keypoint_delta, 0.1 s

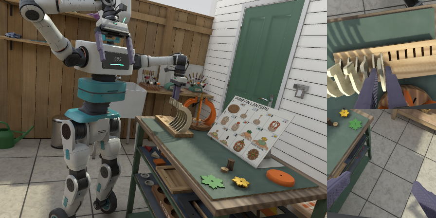R -183 58 976, 33 87 -38, -75 0 -67, 128. L 114 285 1372, 1 100 0, -38 0 92, 16. Base. Camera 459, 4 24 97, 99 -16 0

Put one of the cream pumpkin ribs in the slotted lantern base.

L500500500506500485494500515 B500500500
